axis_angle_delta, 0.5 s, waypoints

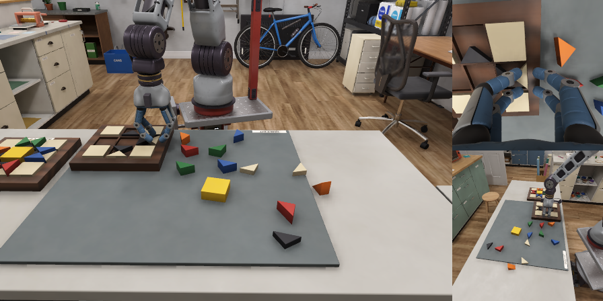R 630 -237 59, 0 0 -100, 29 96 0, 17, tips 19 -16 146, 18 16 146, -18 17 146, -18 -16 146. Camera 1404 -242 443, -83 22 -50, 26 97 0

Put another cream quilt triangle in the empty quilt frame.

position: 7.7 9.6 1.2; rotation: 0.00 -0.01 -1.00 28.9; gripper: 2.0; thumb: 0.0 -0.1 0.0; index: 0.0 0.2 0.0; middle: 0.0 0.1 0.0; ring: 0.0 -0.2 0.0
